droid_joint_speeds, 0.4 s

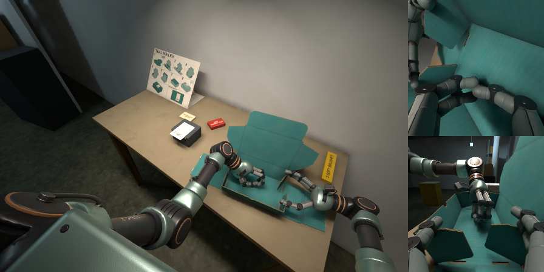R joints 33 10 39 92 -98 -22, 547 -110 90, -2 100 -8, 100 3 6, 114, tips 0 -62 146, 12 63 147, -12 74 146. L joints 24 -9 65 41 -82 -66, 559 -18 22, 9 -76 -64, -36 57 -73, 0, tips 0 4 128, 12 -4 131, -12 -4 130. Torso joints 779. Base. Camera 119 36 694, 63 30 -71, 43 -90 0

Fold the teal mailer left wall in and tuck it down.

[0.00, 0.00, 0.00, 0.00, 0.00, 0.00, 0.23, 0.000, 0.021, 0.004, 0.000, -0.017, 0.002, 0.000, -0.018, 0.006, 0.00, 0.00, 0.00, 0.00, 0.00, 0.00, 1.00, 0.000, 0.000, 0.000, 0.000, 0.000, 0.000, 0.000, 0.000, 0.000, 0.000, 0.000, 0.000, 0.000]
